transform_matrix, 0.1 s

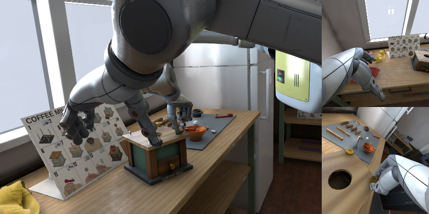R 456 -139 159, 0 -1 -100, -59 -81 1, 9, tips 16 34 134, 17 70 135, 7 48 68, -11 46 60. L 582 419 342, -9 -50 -86, -94 33 -10, 104, tips 9 10 133, 25 -112 135, 6 -113 135, -11 -113 131. Base. Camera 514 845 473, 0 -97 -23, -100 2 -8
right matrix: 0.811 -0.585 -0.001 0.456 -0.585 -0.811 -0.006 -0.139 0.003 0.005 -1.000 0.159; gripper: 0.009; thumb: 0.016 0.034 0.134; index: 0.017 0.070 0.135; middle: 0.007 0.048 0.068; ring: -0.011 0.046 0.060
left matrix: -0.336 -0.938 -0.091 0.582 -0.797 0.334 -0.504 0.419 0.503 -0.097 -0.859 0.342; gripper: 0.104; thumb: 0.009 0.010 0.133; index: 0.025 -0.112 0.135; middle: 0.006 -0.113 0.135; ring: -0.011 -0.113 0.131
base: 0.000 0.000 0.000

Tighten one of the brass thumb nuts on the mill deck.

right matrix: 0.430 -0.903 0.002 0.455 -0.903 -0.430 -0.001 -0.139 0.002 -0.001 -1.000 0.158; gripper: 0.000; thumb: 0.016 0.045 0.130; index: 0.019 0.055 0.131
left matrix: -0.336 -0.937 -0.091 0.582 -0.797 0.335 -0.503 0.419 0.502 -0.097 -0.859 0.342
